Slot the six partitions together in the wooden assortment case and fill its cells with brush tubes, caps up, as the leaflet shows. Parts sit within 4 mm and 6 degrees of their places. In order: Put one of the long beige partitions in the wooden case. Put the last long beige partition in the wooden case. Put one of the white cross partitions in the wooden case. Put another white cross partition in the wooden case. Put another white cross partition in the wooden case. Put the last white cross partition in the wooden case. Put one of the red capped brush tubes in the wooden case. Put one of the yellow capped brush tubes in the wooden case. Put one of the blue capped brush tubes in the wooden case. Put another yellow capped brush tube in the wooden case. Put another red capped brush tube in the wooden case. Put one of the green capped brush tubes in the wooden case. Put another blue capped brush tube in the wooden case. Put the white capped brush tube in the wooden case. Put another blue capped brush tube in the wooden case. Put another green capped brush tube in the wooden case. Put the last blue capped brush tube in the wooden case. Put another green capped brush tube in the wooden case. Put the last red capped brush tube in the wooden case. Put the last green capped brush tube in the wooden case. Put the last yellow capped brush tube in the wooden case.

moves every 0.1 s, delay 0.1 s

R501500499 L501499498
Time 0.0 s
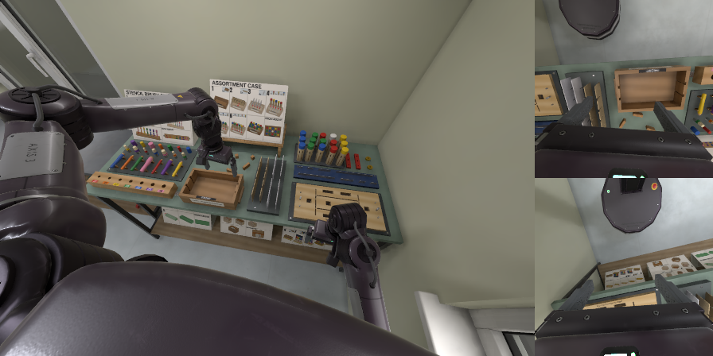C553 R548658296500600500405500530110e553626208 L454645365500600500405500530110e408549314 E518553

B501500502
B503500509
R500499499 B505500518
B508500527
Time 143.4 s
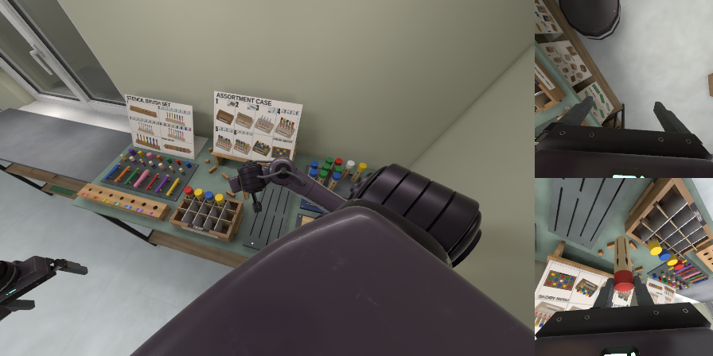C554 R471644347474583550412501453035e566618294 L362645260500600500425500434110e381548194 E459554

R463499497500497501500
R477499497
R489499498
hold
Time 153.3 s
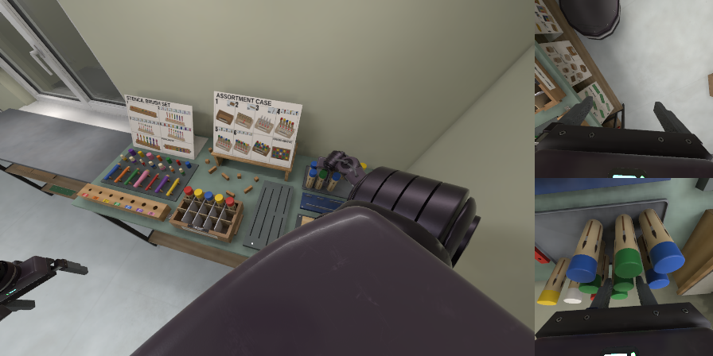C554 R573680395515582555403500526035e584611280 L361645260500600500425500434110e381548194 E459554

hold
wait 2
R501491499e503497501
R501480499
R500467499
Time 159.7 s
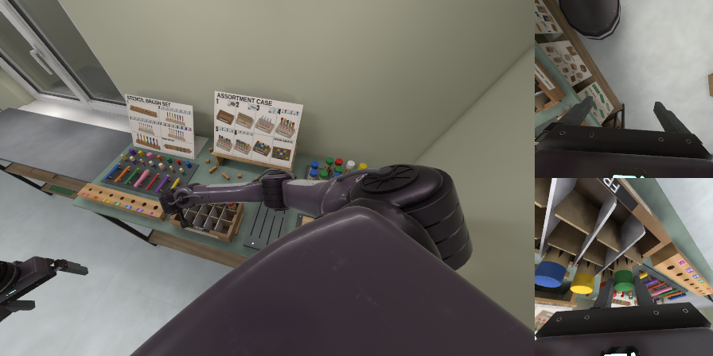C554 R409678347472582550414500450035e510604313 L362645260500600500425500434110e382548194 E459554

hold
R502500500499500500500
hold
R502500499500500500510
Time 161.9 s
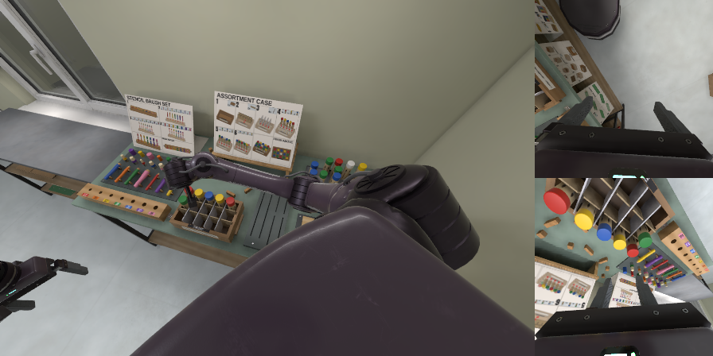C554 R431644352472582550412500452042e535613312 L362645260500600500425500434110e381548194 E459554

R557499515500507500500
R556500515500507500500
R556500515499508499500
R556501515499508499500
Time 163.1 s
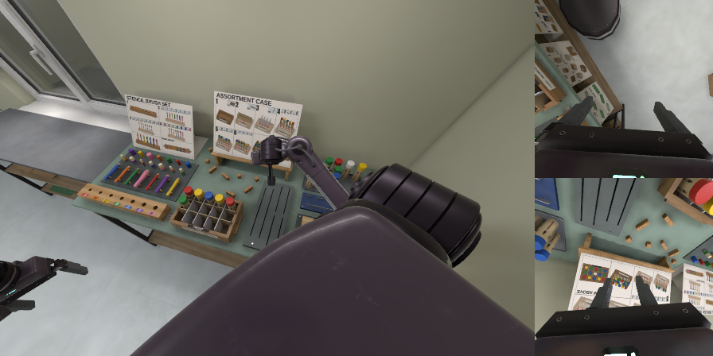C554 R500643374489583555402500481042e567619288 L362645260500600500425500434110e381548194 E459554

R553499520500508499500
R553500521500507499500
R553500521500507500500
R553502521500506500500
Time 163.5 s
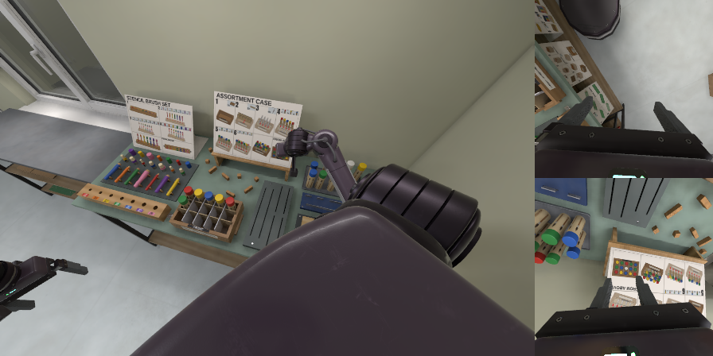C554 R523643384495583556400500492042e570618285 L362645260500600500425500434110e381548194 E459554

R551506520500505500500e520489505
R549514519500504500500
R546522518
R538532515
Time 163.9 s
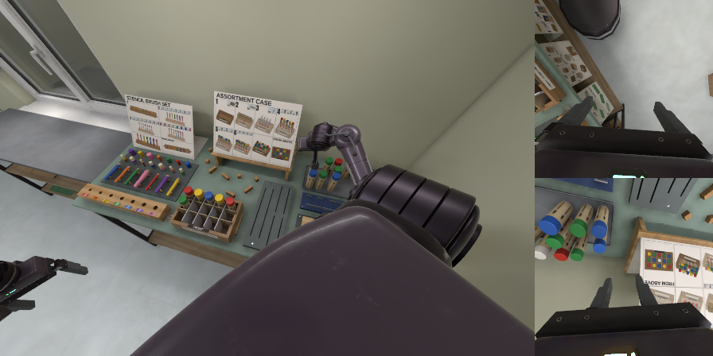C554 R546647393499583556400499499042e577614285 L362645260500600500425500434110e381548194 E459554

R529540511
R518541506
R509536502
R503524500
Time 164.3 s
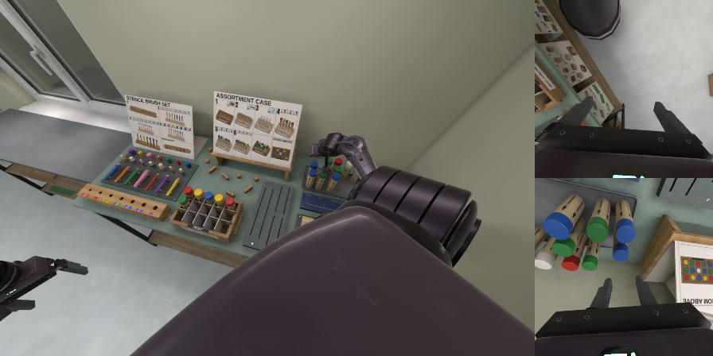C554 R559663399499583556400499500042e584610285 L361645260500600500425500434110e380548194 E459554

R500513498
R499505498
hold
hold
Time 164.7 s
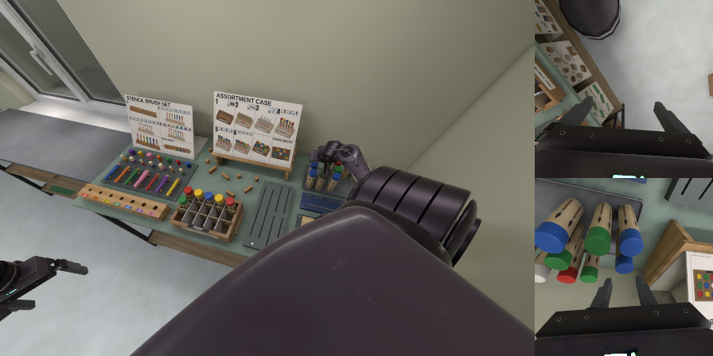C554 R560671399500583556400500500042e584610285 L361645260500600500425500434110e381548194 E459554

hold
hold
R499499498
R498499498
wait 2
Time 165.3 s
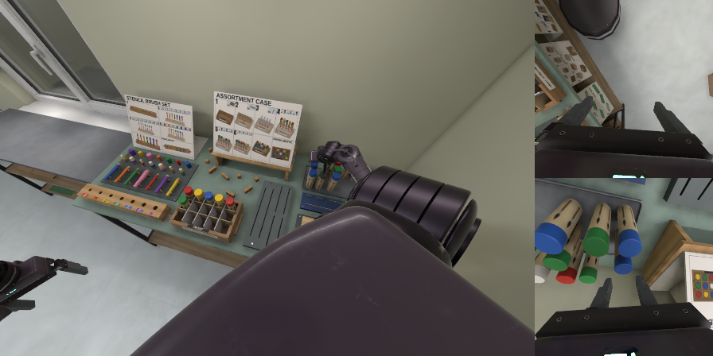C554 R559671399500583556400500500042e584610284 L361645260500600500425500434110e381548194 E459554

hold
R500505498
R499512498501500499500
R499516498
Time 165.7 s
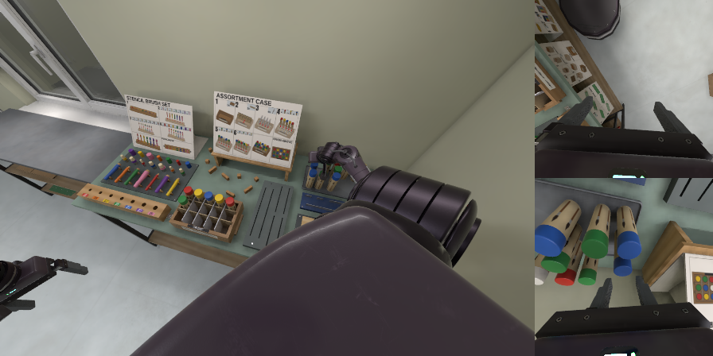C554 R559673399500583556400500500042e584610284 L361645260500600500425500434110e381548194 E459554

R500516499
R500512499
R500508499
hold
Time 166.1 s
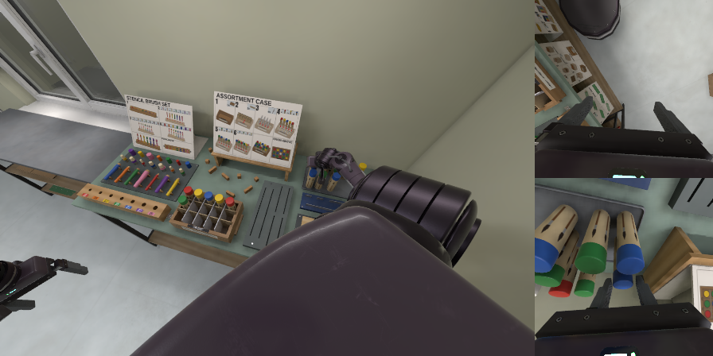C554 R559679399500582557400501500042e583611285 L361645260500600500425500434110e381548194 E459554

hold
hold
R501499498500500500489
hold
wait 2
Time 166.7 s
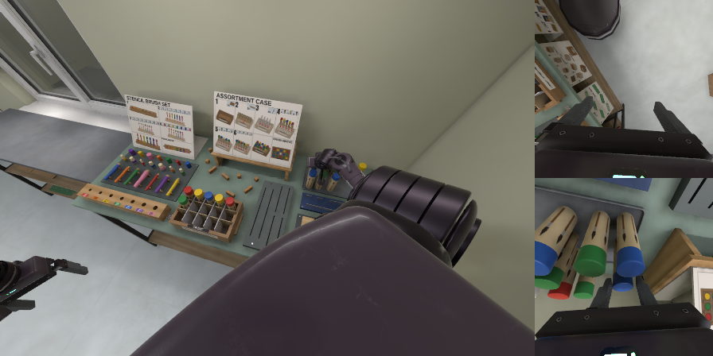C554 R559680399500582557400501500042e583611285 L361645260500600500425500434110e381548194 E459554

hold
hold
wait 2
R500491499e503498503
R500480499
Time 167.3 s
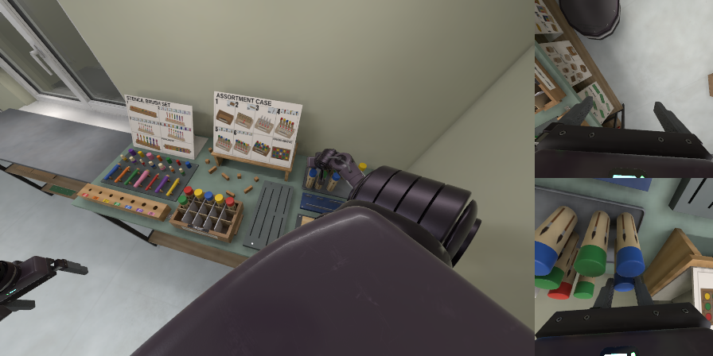C554 R559678398500582557400501500034e584610285 L361645260500600500425500434110e381548194 E459554

R500466499
R501456498
R501449499
R499448499
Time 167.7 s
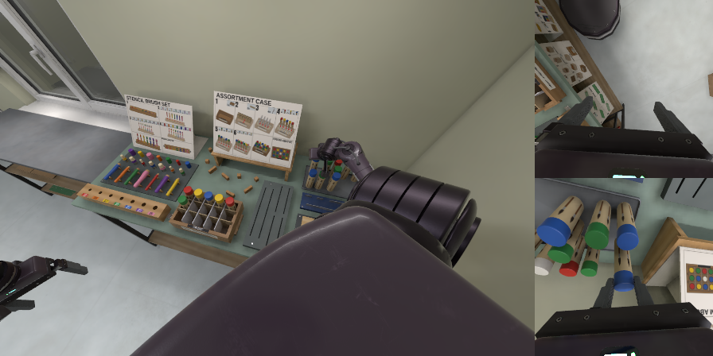C554 R559663398500582557400501500034e585610284 L361644260500600500425500434110e381548194 E459554

R493455497e490503511
R485464494e488505511
R470475488e484508508
R456486482500499500500e481511504
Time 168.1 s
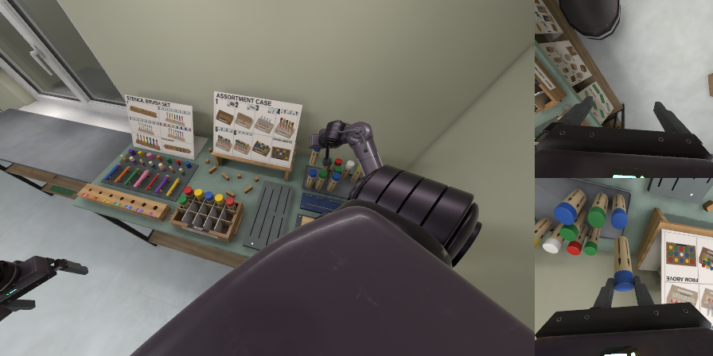C554 R551645396500582557400500500034e579613287 L361645260500600500425500434110e380548194 E459554

R449493479500497500500e483510502
R449497478500495501500e485508501
R449499479500494501500e487506501
R449500479500493500500e488505502
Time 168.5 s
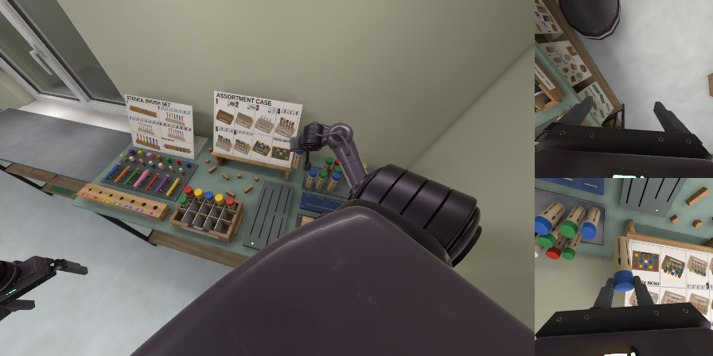C554 R529643387497582557400500493034e573617287 L362645260500600500425500434110e381548194 E459554

R449500479500493500500e488504505
R449500479500493501500e489503507
R449500479500493501500e489502510
R449499479500493500500e489501513
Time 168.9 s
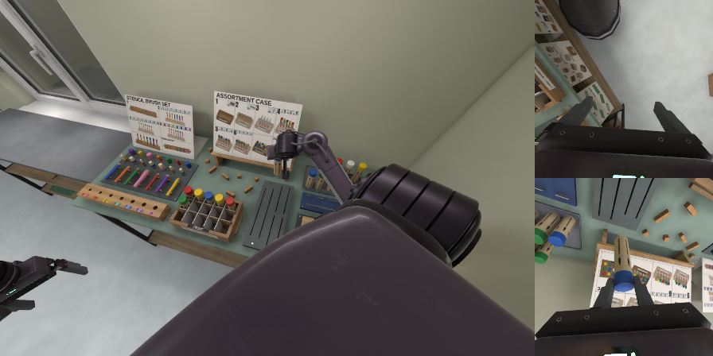C554 R509643379491582556401500484034e570618288 L362645260500600500425500434110e381548194 E459554

R449499479500493500500e488500516
R449500479500493501500
R450500479500493501500
R450499479500493500500
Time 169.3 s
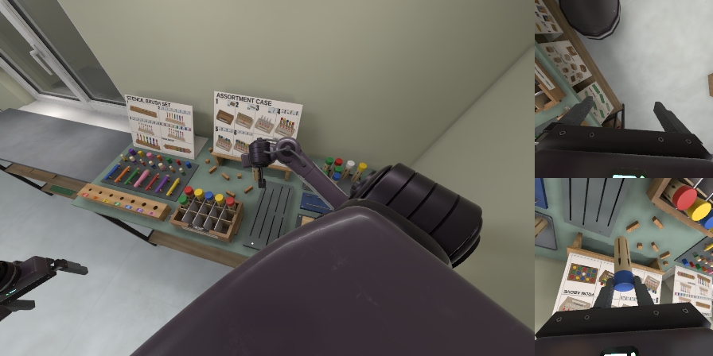C554 R483643368485582555404500473034e563618296 L362645260500600500425500434110e381548194 E459554

R450500479500492500500
R450500479500492501500
R450499479500493501500
R450499479500493501500
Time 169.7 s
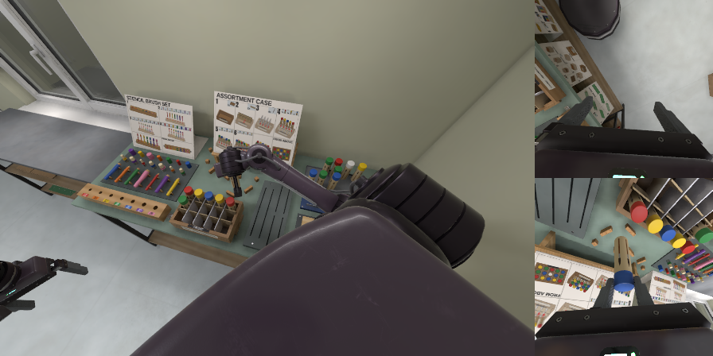C554 R460644359479582553407501463034e553617304 L362645260500600500425500434110e381548194 E459554

R449499479499493501500
R449500479499493501500
R450499479500494501500
R452499480500494500500
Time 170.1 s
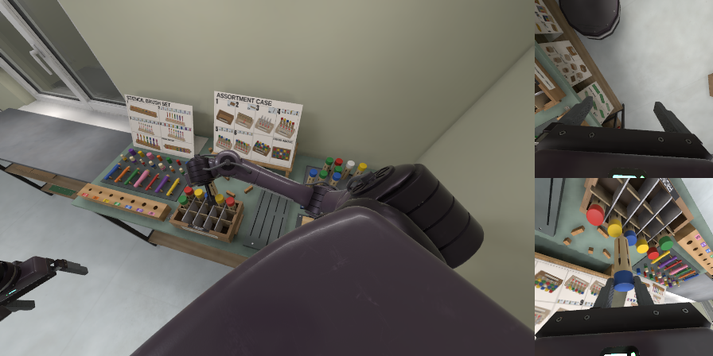C554 R437644350474582550411500454034e537614310 L362645260500600500425500434110e381548194 E459554

R458499482500496500500e463488510
R467499485500498501500e469488508
R480499491
R491499495
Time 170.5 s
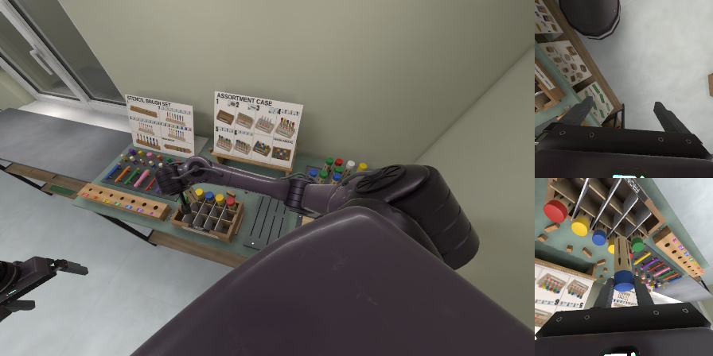C554 R422644344472582549413500450034e526611313 L362645260500600500425500434110e382548194 E459554

R497498498
R501499499
hold
hold
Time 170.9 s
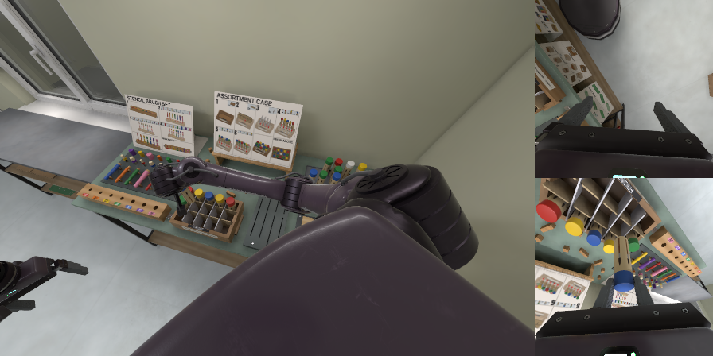C554 R420644343472582549413500450034e523610313 L362645260500600500425500434110e381548194 E459554

hold
hold
R503499501
R504499501
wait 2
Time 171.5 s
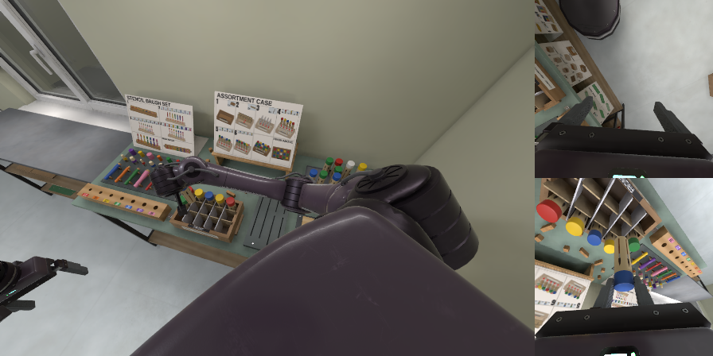C554 R421644343472582549413500450034e524610313 L362645260500600500425500434110e382548194 E459554

hold
R501507500
R501517499
R502529499
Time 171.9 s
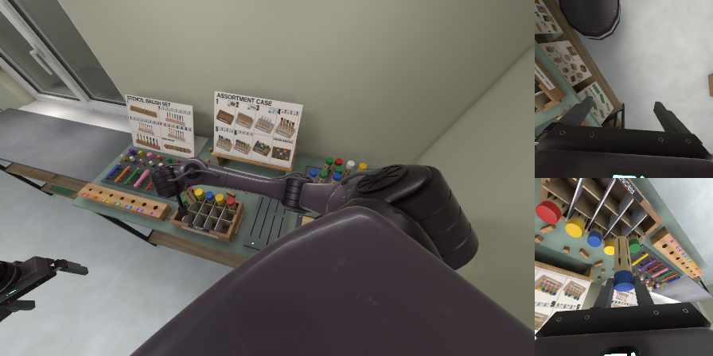C554 R421647343472583549413500450034e524610313 L362645260500600500425500434110e382548194 E459554

R502539499
R502547500500499501500
R502548500
R502542500
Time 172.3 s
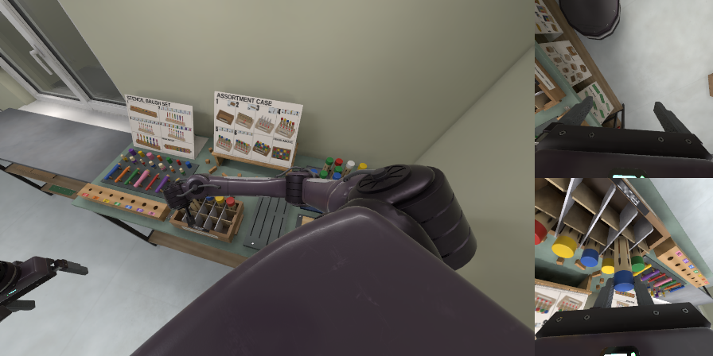C554 R421665343472582549413500450034e526608317 L362645260500600500425500434110e381548194 E459554

R501533499
R501521499
R502511499500500500500
hold
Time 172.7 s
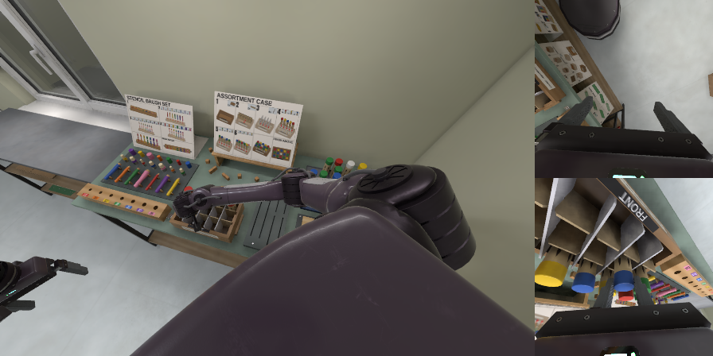C554 R421679343471582549413499450034e524607317 L362645260500600500425500434110e382548194 E459554

hold
hold
hold
R502501499500500500510
R502501499500500500508
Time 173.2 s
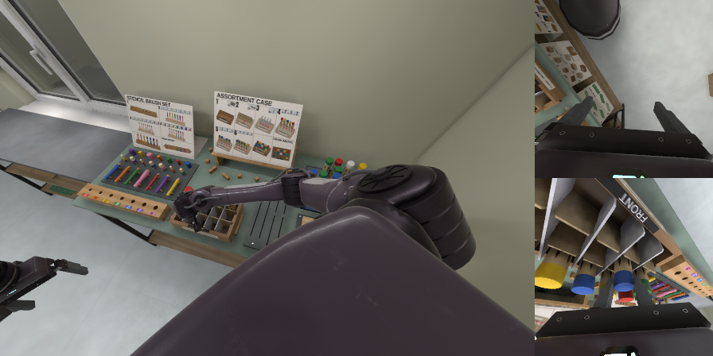C554 R421679343471582549413499450034e524607317 L362645260500600500425500434110e381548194 E459554

hold
hold
hold
R501499500
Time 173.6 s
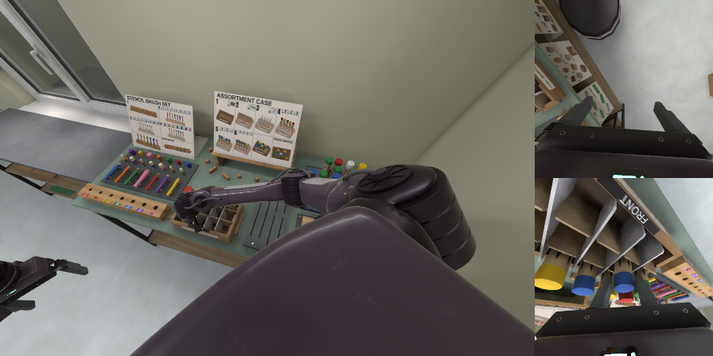C554 R421679343471582549413500450042e524607317 L362645260500600500425500434110e382548194 E459554

hold
hold
hold
R501491500e497497503
R501481500
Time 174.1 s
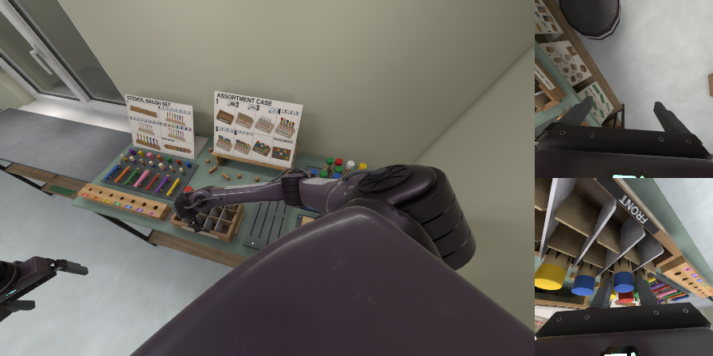C554 R421679343471582549413500450042e524607317 L362645260500600500425500434110e382548194 E459554

R503467501
R507457500
R514452501
R523453503
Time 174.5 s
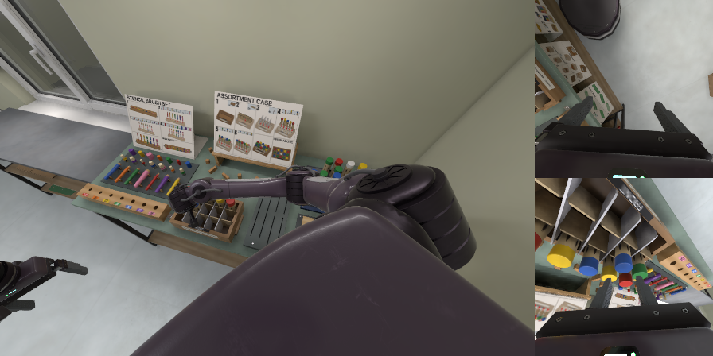C554 R422663343471582549414499450042e529608317 L362645260500600500425500434110e382548194 E459554

R534460506
R542468508
R549477509500502499500
R553485509500504499500
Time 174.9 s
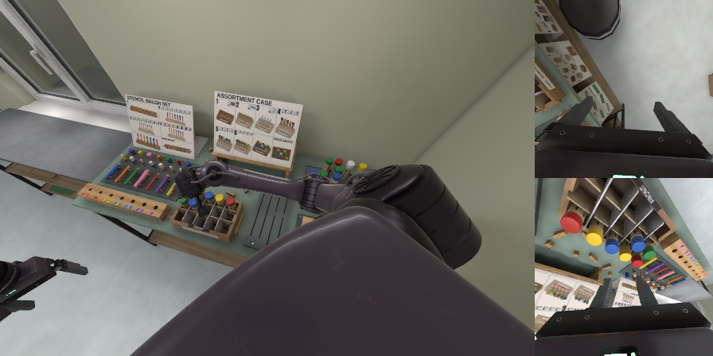C554 R438646346471582549413499450042e542615310 L362645260500600500425500434110e381548194 E459554

R555492510500505500500
R556496510500507500500
R557498510500508499500
R557500510500509499500e529501479
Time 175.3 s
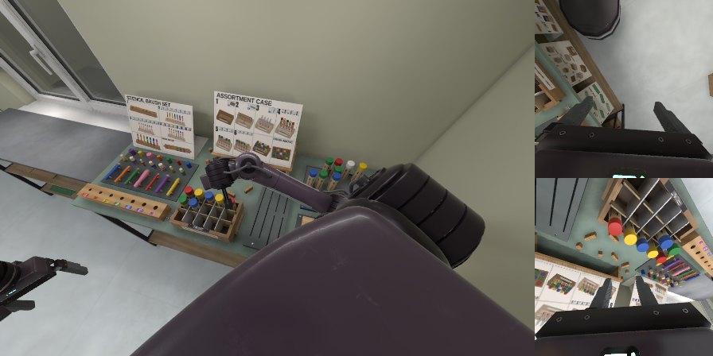C554 R458643350474582551410499456042e554618302 L362645260500600500425500434110e381548194 E459554

R556501510500510500500
R556500511500510500500
R556500512500509499500
R555500512500509499500
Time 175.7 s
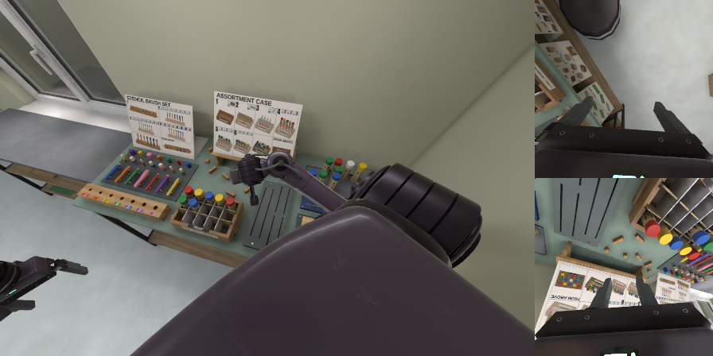C554 R482643355482582554405499469042e568618291 L362645260500600500425500434110e381548194 E459554

R555500513500509500500
R555500514500509500500e511498477
R554500514500509499500e507499481
R553500515500509499500e503499483
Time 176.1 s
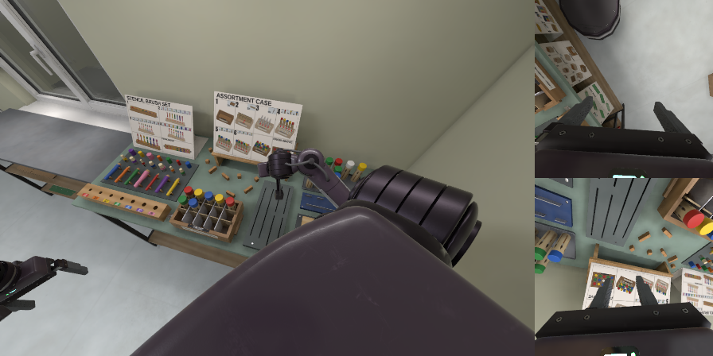C554 R509643362490582556401499483042e577616276 L362645261500600500425500434110e381548195 E459554

R553500516500509500500e501500486
R554500517500509500500e500500491
R554500517500509499500
R553500517500509499500
